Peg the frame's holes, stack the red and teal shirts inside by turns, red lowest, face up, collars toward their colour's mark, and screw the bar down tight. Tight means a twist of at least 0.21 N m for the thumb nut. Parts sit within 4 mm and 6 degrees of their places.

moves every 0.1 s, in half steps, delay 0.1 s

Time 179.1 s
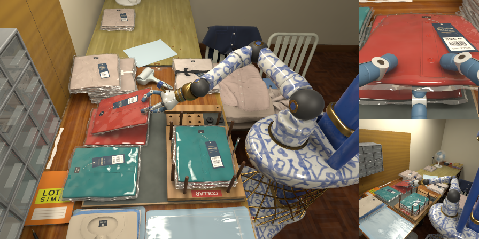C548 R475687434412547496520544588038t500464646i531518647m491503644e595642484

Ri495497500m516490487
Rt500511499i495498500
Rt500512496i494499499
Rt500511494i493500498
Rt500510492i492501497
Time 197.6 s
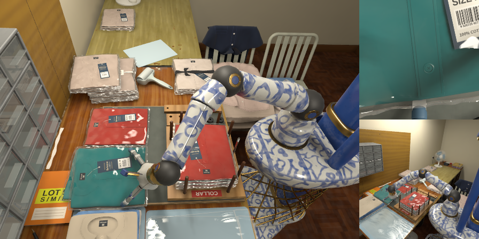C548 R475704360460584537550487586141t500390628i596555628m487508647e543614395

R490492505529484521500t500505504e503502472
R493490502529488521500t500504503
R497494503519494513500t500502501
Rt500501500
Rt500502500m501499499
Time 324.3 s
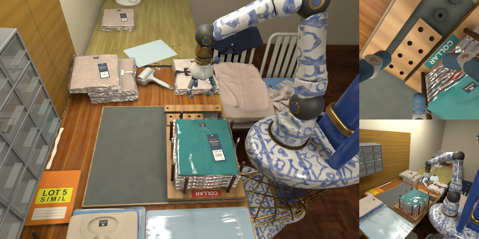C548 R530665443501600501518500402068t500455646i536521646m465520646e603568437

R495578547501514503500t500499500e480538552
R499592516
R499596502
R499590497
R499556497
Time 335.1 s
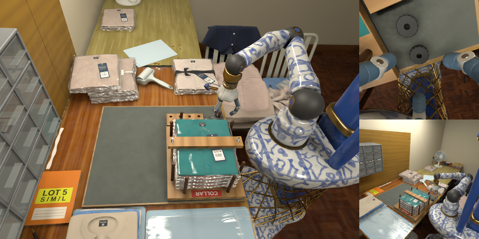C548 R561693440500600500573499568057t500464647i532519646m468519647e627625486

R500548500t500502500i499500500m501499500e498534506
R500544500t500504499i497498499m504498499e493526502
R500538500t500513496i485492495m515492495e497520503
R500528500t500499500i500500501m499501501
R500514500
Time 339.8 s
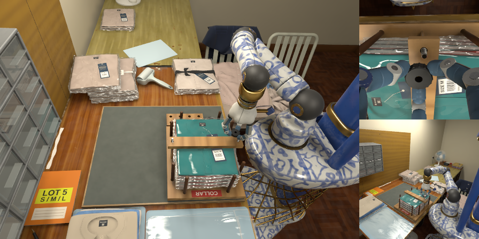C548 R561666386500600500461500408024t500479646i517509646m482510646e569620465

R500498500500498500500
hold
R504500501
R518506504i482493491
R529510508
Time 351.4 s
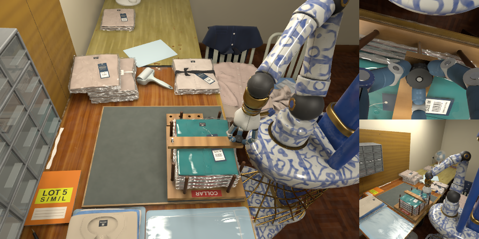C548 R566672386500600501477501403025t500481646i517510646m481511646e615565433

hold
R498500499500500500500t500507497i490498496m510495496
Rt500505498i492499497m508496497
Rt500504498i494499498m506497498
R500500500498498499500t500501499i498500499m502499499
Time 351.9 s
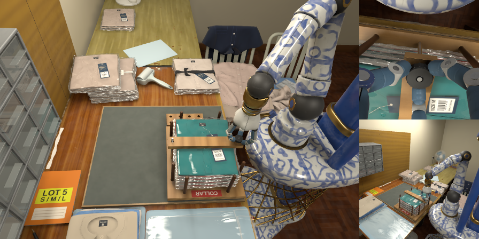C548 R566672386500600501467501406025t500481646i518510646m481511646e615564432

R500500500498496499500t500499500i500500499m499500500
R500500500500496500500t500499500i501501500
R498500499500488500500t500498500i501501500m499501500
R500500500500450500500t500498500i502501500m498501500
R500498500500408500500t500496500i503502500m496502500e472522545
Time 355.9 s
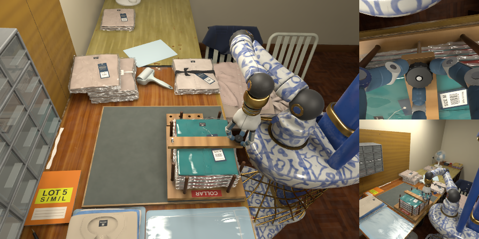C548 R566672386499600500443500418030t500478647i520511647m479512647e569621466

R500500500500550500500t500501499i498499499m501499499
R500500500500592500500t500503498i494497497m506496497
R500500500500610500500t500507497i490495495m510493496
R498500499500614500500t500509496i488494494m511492495
R500498500498614499500e542440495
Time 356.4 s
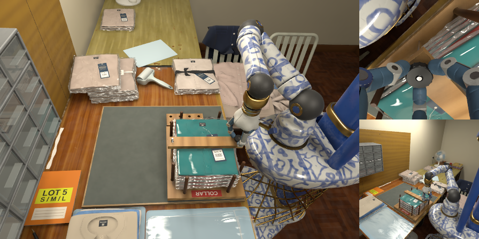C548 R566672386500600501404500473026t500480646i519510647m481512646e575611466

R500498500498614499500i488495495
R499498502499614502500t500508497
R499498502499614502500
R499498502500614500500
R499498502500614500500
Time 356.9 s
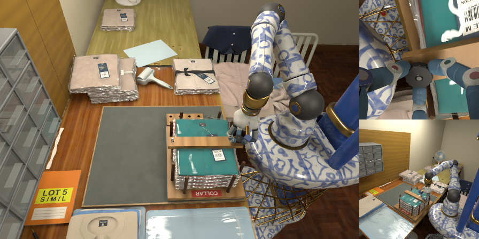C548 R565672386500600500431500572026t500480646i518509647m481511646e587593462

R500498500500614500500
R499498502500614500500
R499500502500612500500
R502500501499612502500e557446445
R501498503499614502500
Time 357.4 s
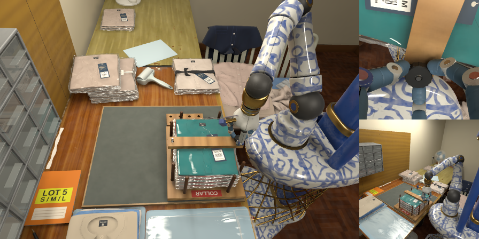C548 R565672386501600500521499598026t500479646i518509646m481511646e600577451

R501498503500614500500
R499500502501614498500i488496495m509492496e528474461
R500500500500614500500e513488481
R502498501500612500500e503498499
R502500501500612500500e499500502
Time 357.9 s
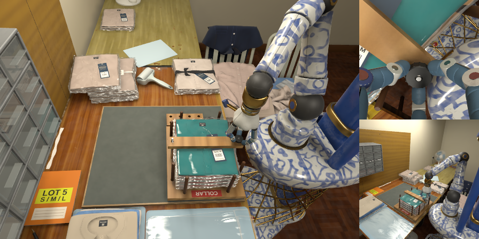C548 R565672386500600500599500517026t500480646i517510647m480511647e611568440

R502500501502614501500e500502500
R502500501502614501500e500502500
R500500500501614498500e498500499
R500500500500614500500e498500499
R500500500500614500500e497500501
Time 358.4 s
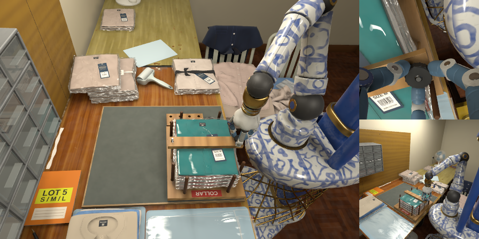C548 R566673386500600500561500421026t500480646i517511647m480510647e611568440

R500500500500614500500i490494495m511493495e506492487
R500500500500614500500
R500500500500606500500
R500500500500566500500
hold
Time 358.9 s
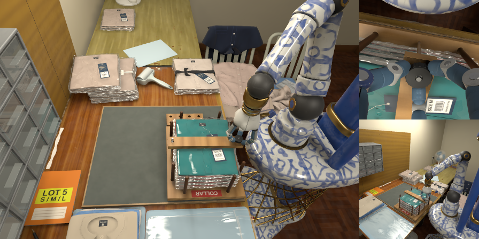C548 R566673386500600501472500404026t500480646i517510647m480511647e614565433

hold
hold
Rt500504499i495497498m505496498
R500500500500496500500t500501500i500500501m501500500
R500500500500494500500t500499500i501500500m499500500
R499500502500488500500t500498500i501501500m499501500
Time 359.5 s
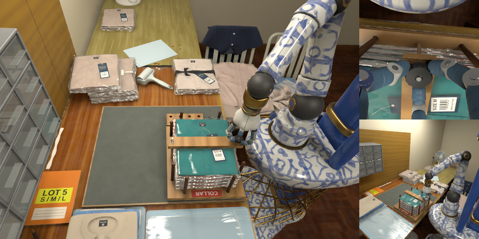C548 R566673386500600501464500407027t500479647i518511647m480511647e615564432

R499500502501450498500t500498499i502501499m498501499
R500500500501410498500t500497500m498501500
R500500500498390499500t500496500i504501499m497502500e463532557
R500500500500388500500i504502500m499501500
R499500502500388500500
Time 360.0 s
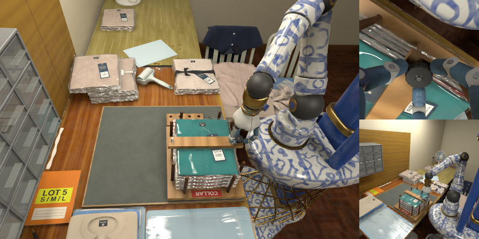C548 R566673386500600500511500401032t500476646i520512647m478513646e609569441

R499500502500388500500t500499500i501501500
R499500502500388500500
R501498498500388500500
R499498497500388500500
R498500499500388500500
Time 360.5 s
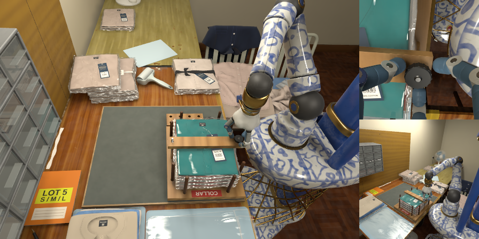C548 R566673386500600500592500462037t500473647i523514646m477513646e596583457

R500500500500388500500
R500500500500388500500
R500500500500388500500e450568521
R498500499500388500500
R498500499500388500500
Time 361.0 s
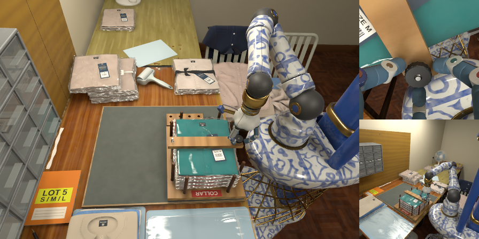C548 R566672386500600500571500571037t500473647i523514646m477513646e583601465

R501500498500388500500e458564507
R501500498500388500500
R500500500500388500500e459566496
R501500498500386500500
R500500500500388500500e481530494
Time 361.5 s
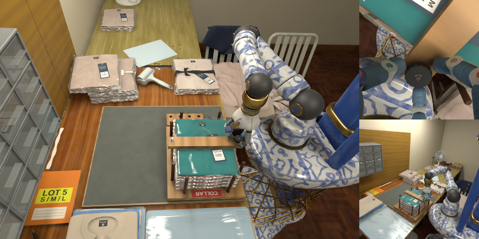C548 R565672386500600500483500598037t500473647i523514646m477513646e571619466

R501500498500388500500e499500497
R503498499500388500500e499498497
R500498500500388500500e499500497
R500500500500388500500e502496501
R502500501500386500500e504492499
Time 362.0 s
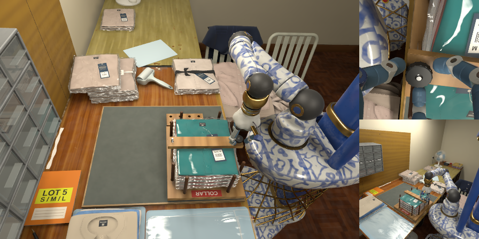C548 R565672386500600500402500522037t500473647i523514646m477513646e569623466

R500500500500386500500e500500500
R500500500500388500500e496506499
R500500500500396500500e502496501
R502500501500434500500e508488503
hold
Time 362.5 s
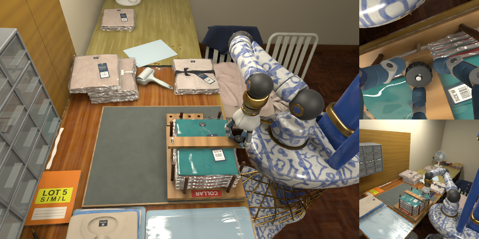C548 R566672386500600500432500426037t500473647i523514646m477513646e569622466

hold
hold
R500498500500502500500t500505500i496498500m504498500
R500498500500504500500
R500500500500504500500t500505500i496497500m504498500
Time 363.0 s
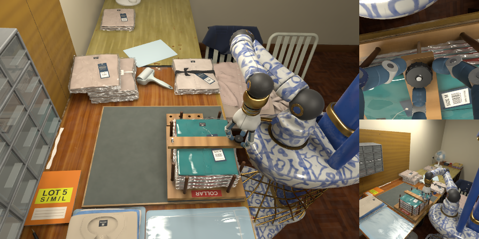C548 R566672386500600500439500421033t500476647i522513646m479513646e570621466

R500500500500512500500t500505500i496497500m504497500
R498500499500552500500t500500499i496497500m499500500
R498500499500592500500t500499500i496498500m499500500
R500500500500610500500t500505498i496499498m504497498
R500500500500614500500t500508497i492497496m509495496e539440497
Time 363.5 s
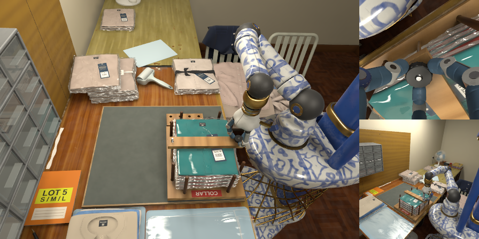C548 R566672386500600500409500458029t500477647i519509647m480512647e573614466

R497500501500614500500t500511496i488496494m513493494
R497500501500614500500t500509497m512493495
R499500502500614500500m511493495
R499498502499614502500
R499498502499614502500
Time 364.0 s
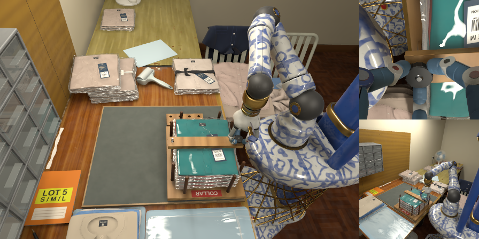C548 R566673386500600501414500551025t500480646i519508646m482512646e585596463

R499500502500616500500
R499500502500614500500
R499498502500614500500
R501500503500614500500
R501500503499614502500e555442445
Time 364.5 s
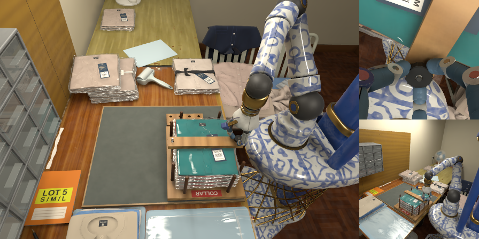C548 R565673386500600501504499600025t500480646i519508646m482511646e598580453

R501498503499616502500
R501500503500614500500
R501500503500614500500e526480467
R502500501500614500500e510496491
R502500501500614500500e504496493
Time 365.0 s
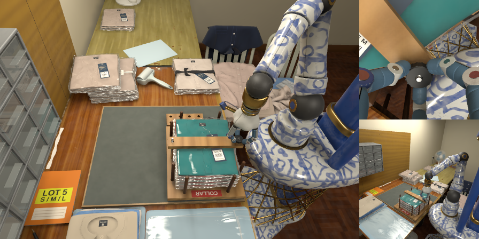C548 R565673386500600500590500543025t500480646i519508646m482511646e610568440

R502500501501614498500t500509496i488498495e504496493
R502500501500614500500e501498496
R502500501500614500500e501500498
R503500499500614500500e499500497
R501500498501614498500e498502499
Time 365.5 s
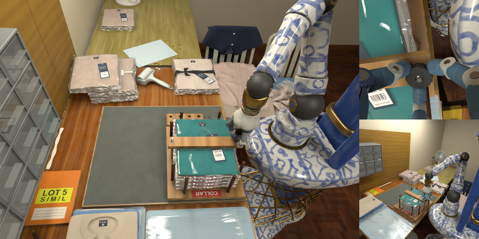C548 R566673387500600500580500441025t500481646i518509646m481512646e611568439

R501500498501614498500e503496491
R501500498500614500500
R499500497500612500500
R499500497500604500500
R498500499500566500500
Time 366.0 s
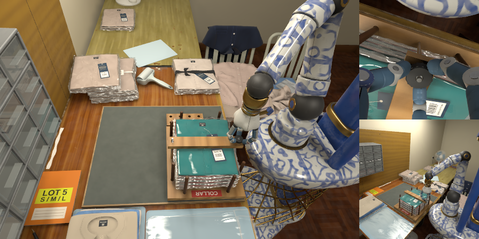C548 R566673386500600500476500403025t500481646i518509646m481512646e614565433

R498500499500524500500
hold
hold
R498500499500496500500t500504498i494499498m506496497
R498498499500494500500t500501500i499500500m501500500
R498500499500494500500t500499500i501500500m499501500
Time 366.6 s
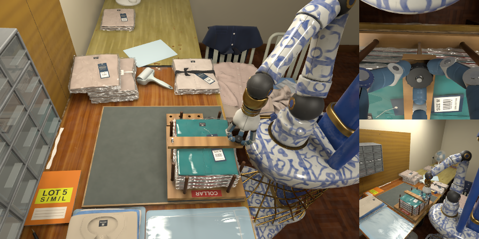C548 R566673386500600501458501409025t500480646i519509646m481512646e616563429

R498500499500486500500t500499500i501501500m499501500
R500500500500448500500t500498500i502501500m498501500e488508521
R499500502498410499500t500498500i502502500m498501500
R499500502498392499500t500497499i503502500m498501500
R500500500500388500500t500497499e461530558
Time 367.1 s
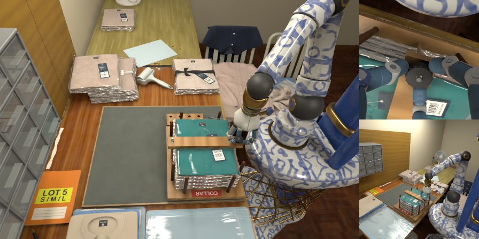C548 R566673386500600500494500400031t500477647i521510647m479513647e613565434

R500500500500390500500t500497500i501502500m499501500
R500498500500390500500i501502500m499500500
R499500502500388500500m499500500
R500500500500388500500m499500500
R498500499500390500500
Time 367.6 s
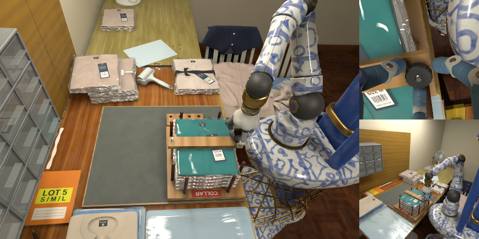C548 R566673386501600500578500437036t500474646i523513647m478514647e601577451

R498500499499390502500
R500500500500390500500
R500500500500388500500
R498500499500390500500
R500500500500390500500
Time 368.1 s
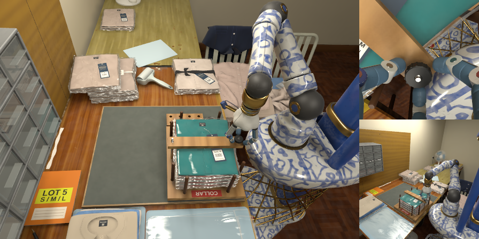C548 R565673386500600500588500547037t500474646i524513647m477514647e588593462

R501500498500388500500e455564514
R501500498500388500500
R500498500500390500500e458564507
R500498500500390500500
R501500498500388500500e459564496
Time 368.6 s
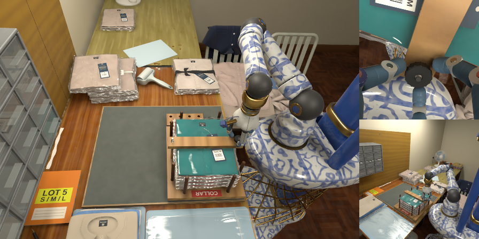C548 R565673386500600500513500599037t500474646i524513647m477514647e576611467

R501500498500388500500
R500500500500390500500e479536495
R500500500500398500500
R501500498500436500500e489514494
R500500500500476500500
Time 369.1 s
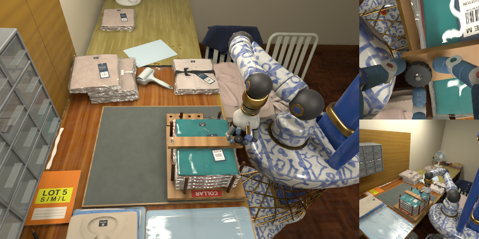C548 R565673386500600500416500554037t500474646i524513647m477514647e568624466

hold
R500500500
hold
hold
R500500500500504500500t500505500i496498500m504497500
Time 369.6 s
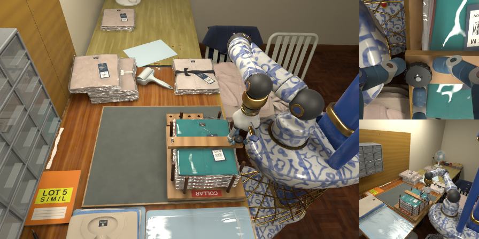C548 R565673386500600500411500545037t500474646i524513647m477514647e568625466

hold
R500500500500504500500t500505500i496498500m504497500
R500498500500512500500t500505500i496498500m504497500
R500498500502552501500t500499500i496498500m501500500
R500500500502594501500t500499500i495498500e528446505
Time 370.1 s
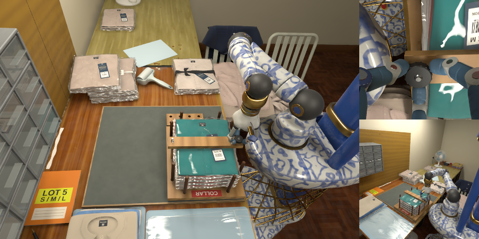C548 R565673386500600500413500550028t500478647i520511647m480511647e568623466

R500500500500612500500t500504498i497498498m504497498
R499500502500616500500t500509497i493496496m509493496e541438504
R502500501499616502500t500511496i489495494m513491494
R502500501499616502500e544436494
R499498502500616500500m511491494
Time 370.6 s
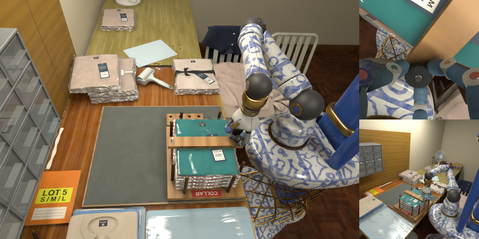C548 R565673386500600501495499600026t500479647i518509646m482513647e578607466

R499498502500616500500
R500500500499616502500e550436479
R502500501499616502500
R502498501500616500500
R500498500500608500500
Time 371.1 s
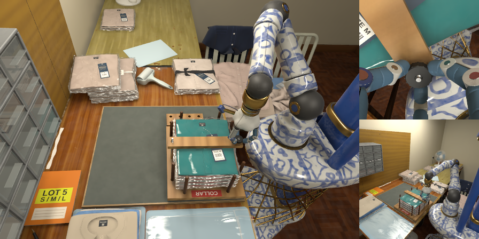C548 R565673386500600500581500559025t500479647i517510646m482513647e591589460

R500500500500566500500
R500500500500524500500
hold
hold
R500498500500538500500
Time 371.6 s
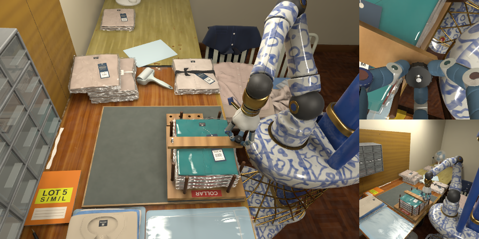C548 R566673386500600500600500499025t500479647i517510646m482513646e598580454

R500498500500576500500
R502500501500590500500
R500500500500592500500
R500498500500592500500
R500500500500586500500
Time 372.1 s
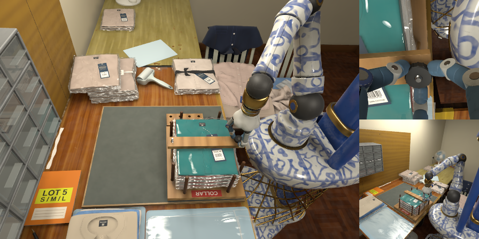C548 R566673386500600500580500441025t500479647i517510646m482513646e606572445

R500500500500554500500
hold
hold
R500500500500536500500e499500504
R500500500500572500500e499500502
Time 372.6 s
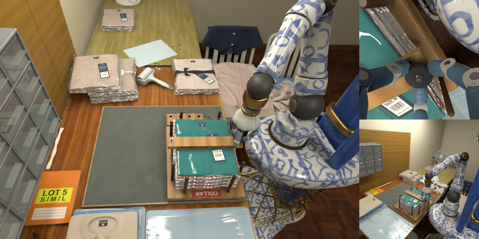C548 R566673386500600500550500413025t500479647i517510646m482513646e610567439

R500500500500584500500
R500498500500586500500
R500500500500586500500
R500500500500580500500
R500500500500548500500
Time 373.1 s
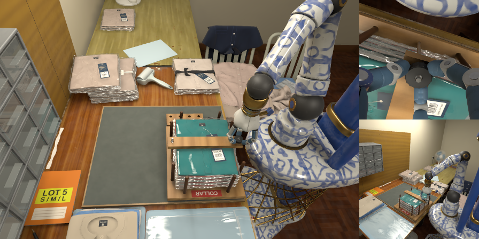C548 R566673386500600501476501403025t500479647i517510646m482513646e614564432

R499500502500516500500
Rt500510496i491495496
hold
Rt500507497i493496497m508493496
R500500500500498500500t500502499i497499499m503497499
R500500500500496500500t500499500i501500500m499500500
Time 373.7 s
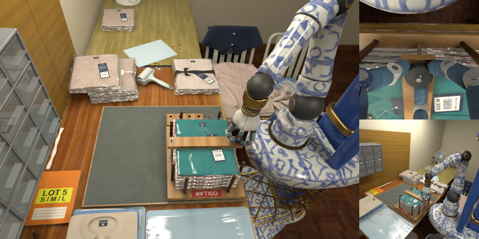C548 R566673386500600501456501410026t500479647i517510646m482513646e616563430

R500500500500496500500t500499500i501501500m499501500
R500500500500488500500t500498500i502501500m498501500
R502500501500450500500t500498500i502501500m498501500
R501500503500412500500t500496500i503502500m497502500
R499498502500394500500i503502500m497500500e466528556
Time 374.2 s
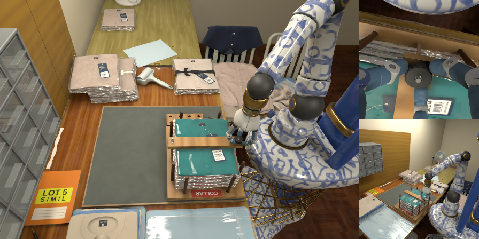C548 R566673386500600501482501402032t500476647i520512646m480515647e614564432

R500498500501390498500
R500500500501390498500i502501500
R499500502500390500500m499499500
R499500502500392500500
R498500499500392500500
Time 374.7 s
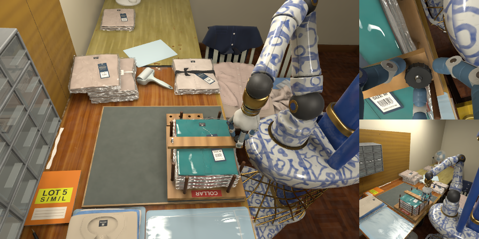C548 R566673386500600500576500435037t500473647i523513646m477514647e603575449

R498500499500390500500
R500500500500390500500
R500500500500390500500
R500500500500392500500
R498500499500390500500
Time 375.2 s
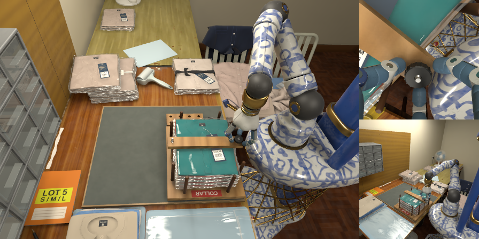C548 R565673386500600500594500533038t500473647i523514646m477514647e590591461

R498500499500390500500
R501500498500392500500e455564514
R501500498500390500500
R500500500500390500500e460562505
R500500500500390500500
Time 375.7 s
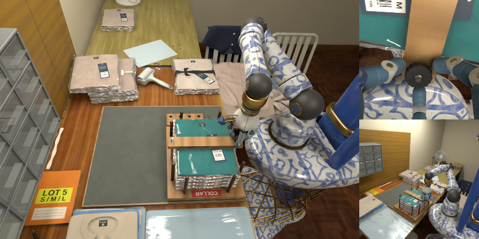C548 R565673386500600500529500596038t500473647i523514646m477514647e578608466

R500500500500390500500e461562495
R501500498502390501500
R501500498500390500500e479532493
R501500498500390500500e494508498
R500498500500390500500e496506499
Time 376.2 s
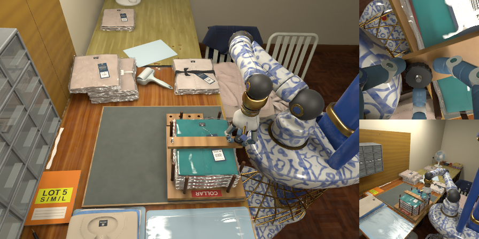C548 R565673386500600500432500573038t500473647i523514646m477514647e569622466

R500498500500390500500e497504497
R502500501500390500500e503496499
R502500501500398500500e499502497
R500500500500436500500
hold
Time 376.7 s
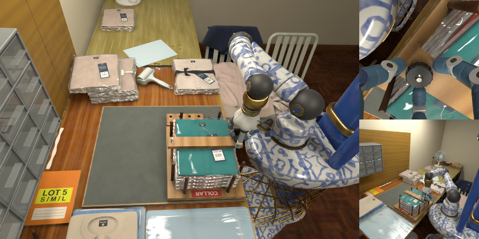C548 R566673386500600500403500474038t500473647i523514646m477514647e568623466

hold
hold
Rt500506500i496498500m505497500
R500498500500504500500
R500498500500506500500t500506500i496498500m505497500
R500500500500512500500t500501499i496497500m505497499
